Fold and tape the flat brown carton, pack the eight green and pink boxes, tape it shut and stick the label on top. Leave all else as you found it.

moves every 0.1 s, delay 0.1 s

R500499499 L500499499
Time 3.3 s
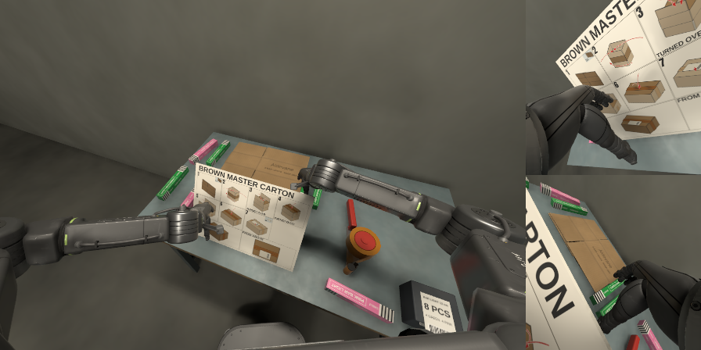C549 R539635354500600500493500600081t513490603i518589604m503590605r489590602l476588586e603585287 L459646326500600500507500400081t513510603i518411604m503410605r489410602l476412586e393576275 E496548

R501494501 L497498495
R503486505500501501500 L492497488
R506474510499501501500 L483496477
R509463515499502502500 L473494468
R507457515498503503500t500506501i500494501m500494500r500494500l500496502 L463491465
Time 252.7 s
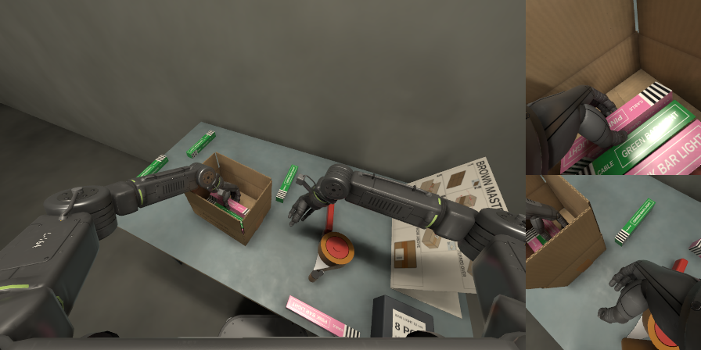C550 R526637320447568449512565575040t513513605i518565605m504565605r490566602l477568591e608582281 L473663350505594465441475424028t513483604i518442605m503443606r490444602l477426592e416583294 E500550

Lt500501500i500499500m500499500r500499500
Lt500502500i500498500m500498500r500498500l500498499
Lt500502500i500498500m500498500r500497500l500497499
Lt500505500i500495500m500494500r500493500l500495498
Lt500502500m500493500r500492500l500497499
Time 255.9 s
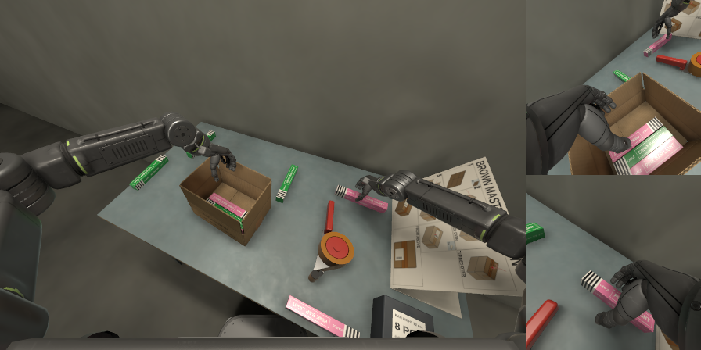C550 R594652356473596501536509593056t513505605i518573605m503573605r490574602l477576591e620577267 L473615349509595471440482422056t513495605i518427605m503426605r489426602l477425592e401560292 E500550

R517503508505501497500
hold
hold
hold
L500499499501500500500
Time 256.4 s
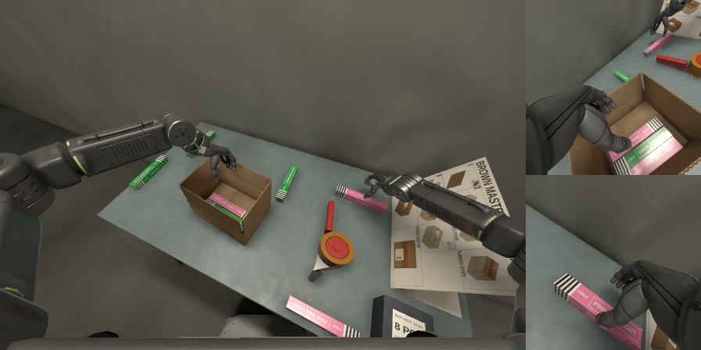C550 R605654361478597511538498592056t513505605i518573605m503573605r490574602l477576591e619579268 L473615349509595471440482422056t513495605i518427605m503426605r489426602l477425592e401560292 E500550

hold
hold
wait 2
R498499499
hold
R498499499
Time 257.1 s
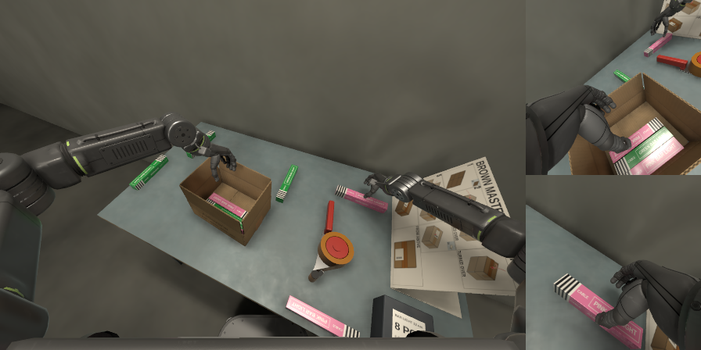C550 R605654361478597511538498592056t513505605i518573605m503573605r490574602l477576591e619579268 L473615349509595472440483422056t513495605i518427605m503426605r489426602l477425592e401560292 E500550

hold
hold
R500508499
R500517499501501500500
R500525499
R500528499
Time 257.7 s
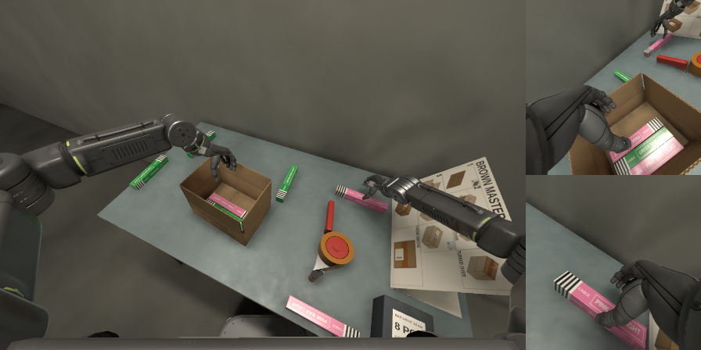C550 R605658361478597511539498592056t513505605i518573605m503573605r490574602l477576591e618580269 L473615349509595472440483422056t513495605i518427605m503426605r489426602l477425592e401560292 E500550

R500526499
R499521499
R499513499
hold
hold
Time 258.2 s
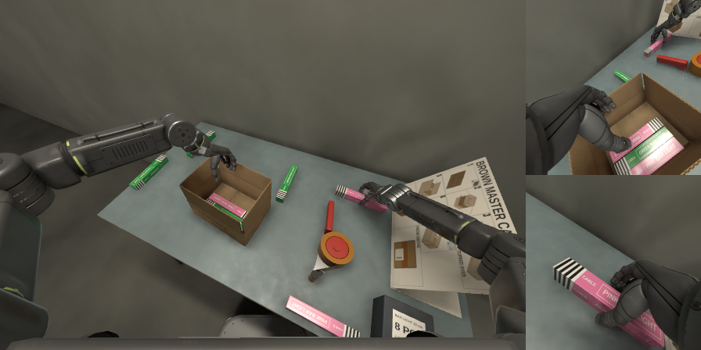C550 R605667361478597512539498592056t513505605i518573605m503573605r490574602l477576591e613586271 L473615349509595472440483422056t513495605i518427605m503426605r489426602l477425592e401560292 E500550

Rt500502500i500497500m500497500r500497500l500497500
Rt500504500i500495500m500495500r500495500l500494500
Rt500504500i500495500m500495500
Rt500504500i500495500m500495500r500495500l500495500
Rt500504500i500495500m500495500r500495500l500494500
Rt500504500i500495500m500495500r500495500l500494500
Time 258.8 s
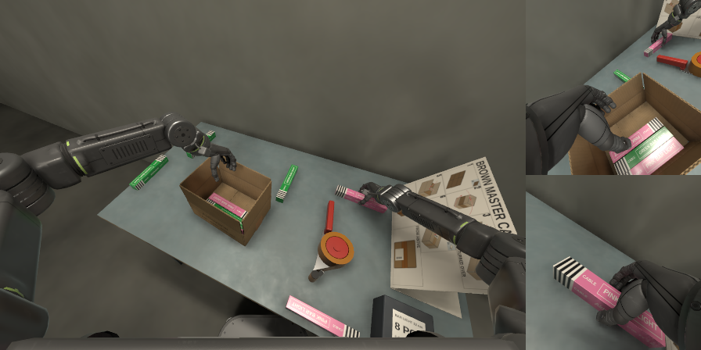C550 R605668361479597512539498592046t513509605i518568605m504568605r490568602l477569592e613586271 L473615349509595472440483422056t513495605i518427605m503426605r489426602l477425592e401560292 E500550

Rt500504500i500495500m500495500r500495500l500495500
Rt500504500i500495500m500495500r500495500l500495500
Rt500504500i500495500m500495500r500495500l500495500
Rt500505500i500495500m500495500r500495500l500495500
Rt500505500i500495500m500495500r500495500l500495500
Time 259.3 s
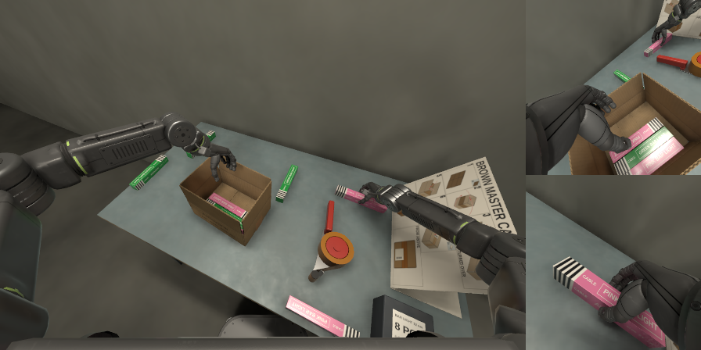C550 R605668361478597512539498592032t513515605i518560605m504560605r490560602l477560592e613586271 L473615349509595472440483422056t513495605i518427605m503426605r489426602l477425592e401560292 E500550

Rt500500499i499500500m500497500r500495500l500495500
Rt500506499i499497499m500499499r500496500l500497500
Rt500513498i500495499m500499499l500499500
Rt501517497i500493498m500498499
hold
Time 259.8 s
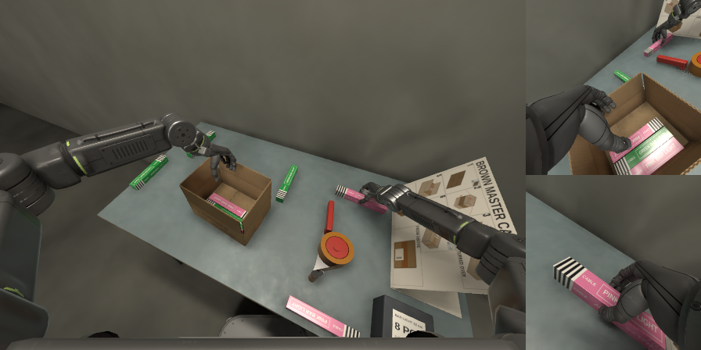C550 R605668361479597512539498592029t513516605i517558605m504557605r490555603l477554592e613586271 L473615349509595472440483422056t513495605i518427605m503426605r489426602l477425592e401560292 E500550

Ri500491498m500496499r500497499l500499500
Rt500515497
hold
hold
R499489499
R499477499e509487498
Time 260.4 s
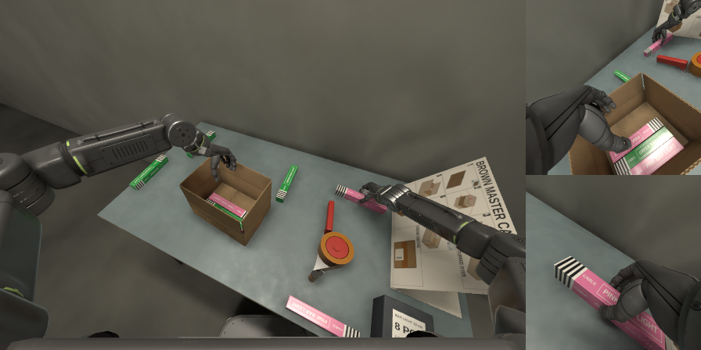C550 R605668361479597512539498592028t514517605i518558605m503557605r490555603l477554592e613586271 L473615349509595472440483422056t513495605i518427605m503426605r489426602l477425592e401560292 E500550

R496455499e517475494
R490437498
R477430498
R463433498
R451450499
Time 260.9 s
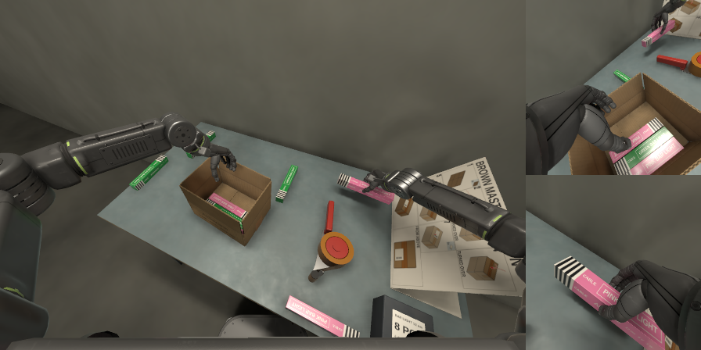C550 R600646362479597512539497592028t514517605i518558605m503557605r490555603l477554592e620577267 L473615349509595472440483422056t513495605i518427605m503426605r489426602l477425592e401560292 E500550

R446467499 L499500499
R453482499t499515497i499492498 L499500499
R464490499
R479494499e495501509
hold
